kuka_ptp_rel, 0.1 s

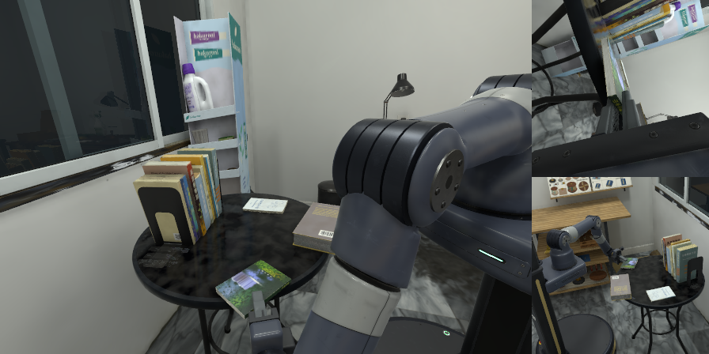R joints -18 101 49 111 -101 -117, 521 -64 10, -10 -100 -1, -1 0 100, 8. Torso joints 501. Base. Camera 589 306 390, -24 -92 -31, -96 26 -4

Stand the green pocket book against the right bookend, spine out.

PTP_REL {A1 0.26, A2 -3.12, A3 5.38, A4 -1.51, A5 3.08, A6 4.36}
GRIP(0.4)
